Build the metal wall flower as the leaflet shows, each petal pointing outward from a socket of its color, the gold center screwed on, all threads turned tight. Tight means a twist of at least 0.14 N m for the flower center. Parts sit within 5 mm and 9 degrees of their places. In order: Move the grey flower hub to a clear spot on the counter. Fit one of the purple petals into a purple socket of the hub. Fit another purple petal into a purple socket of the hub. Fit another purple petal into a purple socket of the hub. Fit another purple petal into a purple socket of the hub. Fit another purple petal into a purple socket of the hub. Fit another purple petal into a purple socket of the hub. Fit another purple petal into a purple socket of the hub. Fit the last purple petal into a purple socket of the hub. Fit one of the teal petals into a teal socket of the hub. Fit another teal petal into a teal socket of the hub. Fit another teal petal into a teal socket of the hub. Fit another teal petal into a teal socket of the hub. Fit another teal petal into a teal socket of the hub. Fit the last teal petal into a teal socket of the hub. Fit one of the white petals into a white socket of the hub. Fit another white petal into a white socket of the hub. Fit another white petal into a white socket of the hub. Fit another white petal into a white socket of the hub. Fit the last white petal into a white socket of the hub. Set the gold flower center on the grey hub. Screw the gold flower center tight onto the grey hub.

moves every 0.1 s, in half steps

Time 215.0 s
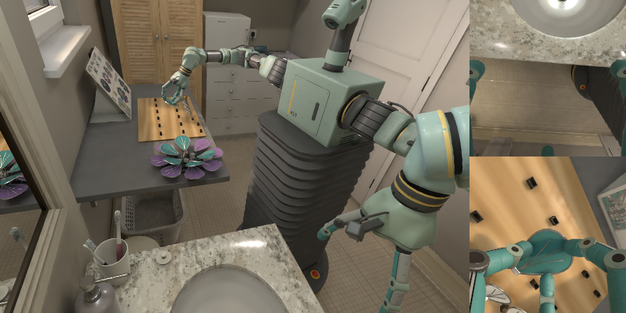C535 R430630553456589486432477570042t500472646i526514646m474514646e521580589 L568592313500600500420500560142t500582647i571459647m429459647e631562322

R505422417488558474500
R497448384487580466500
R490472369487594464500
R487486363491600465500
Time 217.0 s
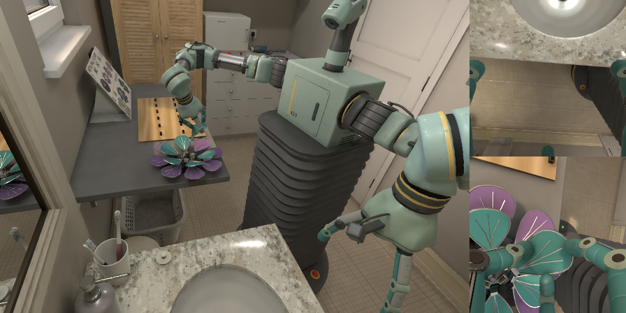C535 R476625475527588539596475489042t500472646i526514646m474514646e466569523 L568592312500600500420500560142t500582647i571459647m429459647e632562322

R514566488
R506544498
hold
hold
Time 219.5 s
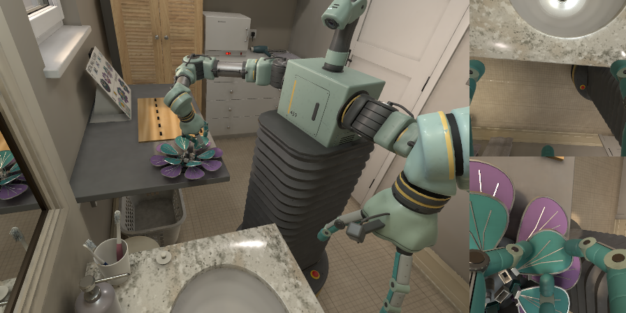C535 R478640474529588538596475485042t500472646i526514646m474514646e466579521 L568592312500600500420500560142t500582647i571459647m429459647e632562322

hold
hold
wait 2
R501504502
R501508502
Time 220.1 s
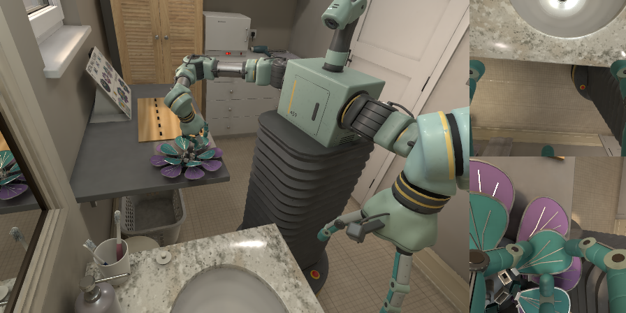C535 R478640474529588538596475485042t500472646i526514646m474514646e466580521 L568592312500600500420500560142t500582647i571459647m429459647e632562322

R501512502
R500510503t500509497
Rt500505498i490495496m510496496
Rt500498500i498500499m502500499
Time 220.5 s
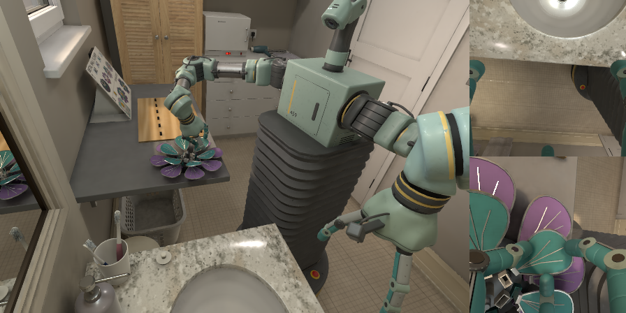C535 R478642474529588538596475485042t500472646i526514646m474514646e466581521 L568592312500600500420500560142t500582647i571459647m429459647e632562322

Rt500493501i504503501m496504501
Rt500492501i505504500m495504501
Rm494504501
Rt500498500m497502500
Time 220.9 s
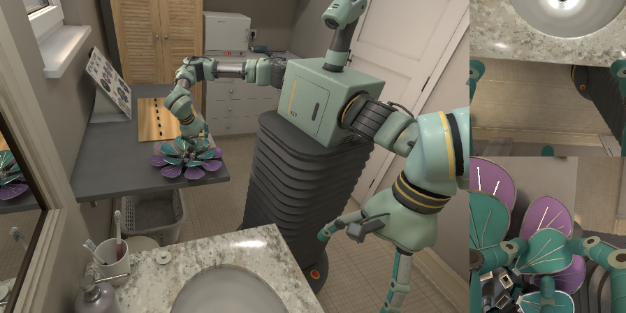C535 R477642474529588538596475485054t500465647i530517646m470517647e466581521 L568592312500600500420500560142t500582647i571459647m429459647e632562322

hold
R501496502
R497482497i499500500
R492464491
R487440498
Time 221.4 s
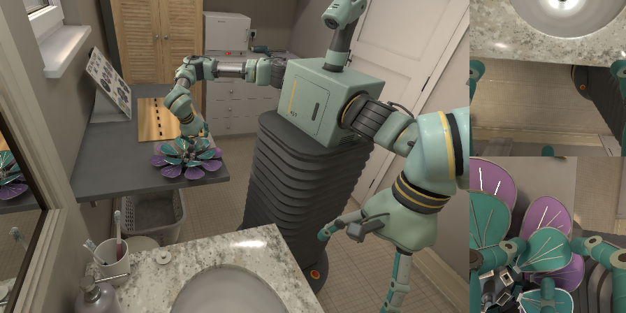C535 R477640473529588538596475485056t500464646i531518646m469518646e466580520 L568592312500600500420500560142t500582647i571459647m429459647e632562322

R486424512497494500500
R485424547486476502500
R486436581473454505500t500504500i497498500m503498500
R487458601461432507500t500505500m504498500
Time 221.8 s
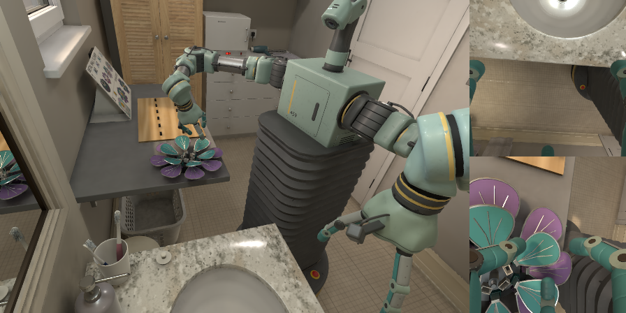C535 R474630478524590536597476496054t500465646i530518646m469518646e467571527 L568592312500600500420500560142t500582647i571459647m429459647e632562322

R488476608455416512500t500505500i497498500m504498500
R491488609455406512500t500504500i496498500m504498500
R489494610459398514500t500501500i499499500m502499500
R489498613465392512500t500505498i493496498m507496498
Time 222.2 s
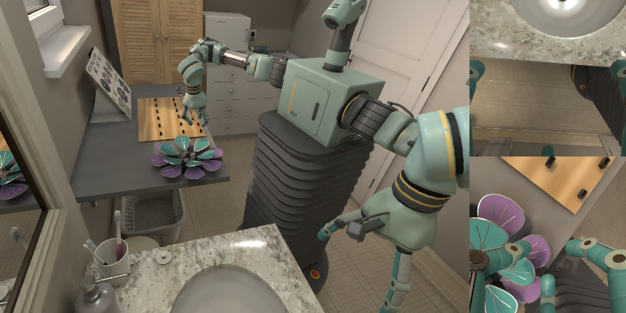C535 R472627494505598520588486545044t500471646i526515646m474515646e478568552 L568592312500600500420500560142t500582647i571459647m429459647e632562322

R487498617472386514500t500502500i499499500m502499500
R486498621481382514500t500506499i493496498m507496498
R485498624490378519500t500500501i500500501m500499500
R486500621498380525500t500498501i502501501m498501501
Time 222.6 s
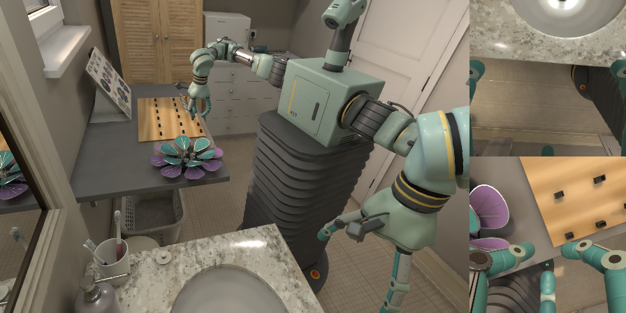C535 R469627512490599505546501589033t500475646i521512645m479512645e498571575 L568592312500600500420500560142t500582647i571459647m429459647e632562322

R487500617506384534500
R489500610510394545500i502501501
R492500604512402553500
R493500599514410559500e687540558
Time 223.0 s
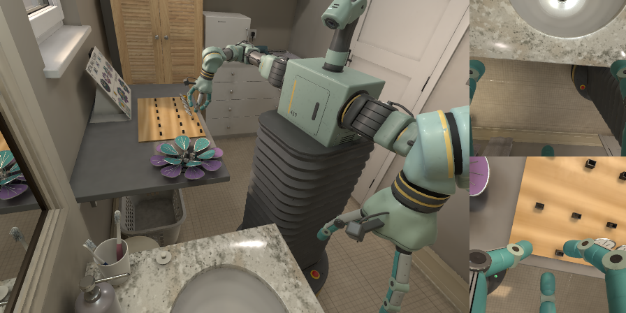C535 R466627529469595495488501599040t500472647i525514647m476514646e524576590 L568592312500600500420500560142t500582647i571459647m429459647e631562322

R495504595517416562500e693544542
R492514594521420567500e688550522
R492526594522426565500e678548507
R489544591520440554500e641542497
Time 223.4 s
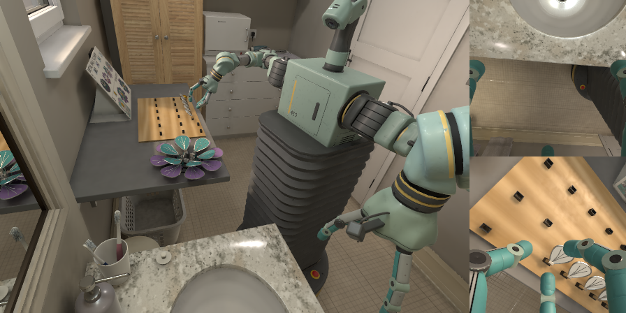C535 R464629543443581484449481584040t500472647i525514647m476514647e553583595 L568592312500600500420500560142t500582647i571459647m429459647e631562322

R486558581517458538500e590534494
R479562558
R473556534505490512500
R478536514
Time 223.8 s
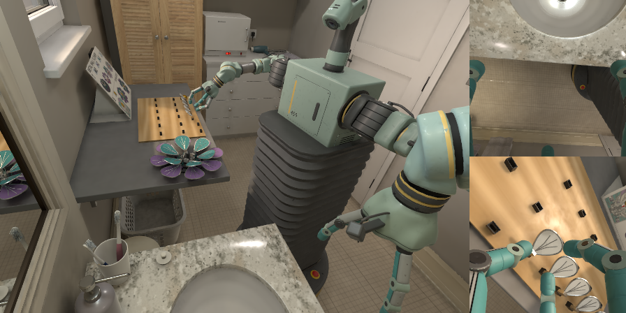C535 R461638554434572479439466572040t500472647i525514647m476514647e563587594 L568592312500600500420500560142t500582647i571459647m429459647e631562322

hold
R497506503
hold
hold
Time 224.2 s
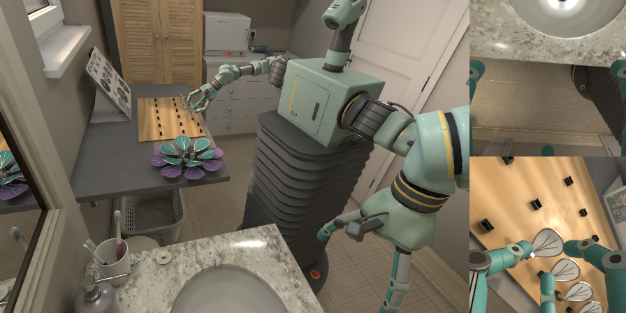C535 R459641554433571478439465572040t500472647i525514647m476514647e562588594 L568592312500600500420500560142t500582647i571459647m429459647e631562322

hold
hold
hold
R502498499
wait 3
